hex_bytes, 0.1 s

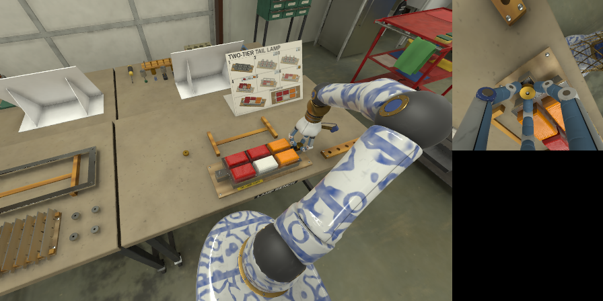R 314 626 518, 0 100 0, -70 0 -72, 25, tips 0 -20 147, 18 10 147, -17 11 147. Base. Camera 1547, 0 79 61, 100 0 0

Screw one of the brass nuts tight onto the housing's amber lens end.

8038057FA7FA804ABDF208008127EE7E27FD7EB8137F17EF800800800
